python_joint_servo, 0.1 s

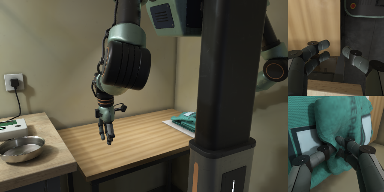R joints -28 21 90 31 -20 -14, 372 -348 70, 66 6 -75, 74 7 67, 0, tips 0 -8 145, 12 5 148, -12 4 147. L joints -45 18 125 15 -71 10, 208 276 142, 14 -5 -99, -99 1 -14, 22, tips 0 20 145, 12 -19 147, -12 -19 146. Torso joints 909. Base. Camera -589 538 520, 86 -45 -24, -47 -88 1
right.servo_j([-0.495, 0.362, 1.566, 0.543, -0.350, -0.241])
right.gripper.move(0.000)
right.move_thumb(0.000, -0.008, 0.145)
right.move_index(0.012, 0.005, 0.148)
right.move_middle(-0.012, 0.004, 0.147)
left.servo_j([-0.787, 0.322, 2.187, 0.259, -1.232, 0.170])
left.gripper.move(0.022)
left.move_thumb(0.000, 0.020, 0.145)
left.move_index(0.012, -0.019, 0.147)
left.move_middle(-0.012, -0.019, 0.146)
torso.move(0.909)
base.move(0.000, 0.000, 0.000)

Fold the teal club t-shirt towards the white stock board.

right.servo_j([-0.487, 0.357, 1.555, 0.546, -0.347, -0.249])
right.move_thumb(0.000, 0.019, 0.127)
right.move_index(0.012, -0.020, 0.134)
right.move_middle(-0.012, -0.017, 0.134)
left.servo_j([-0.786, 0.321, 2.187, 0.258, -1.234, 0.170])
left.gripper.move(0.023)
left.move_thumb(0.000, 0.021, 0.145)
left.move_index(0.012, -0.020, 0.147)
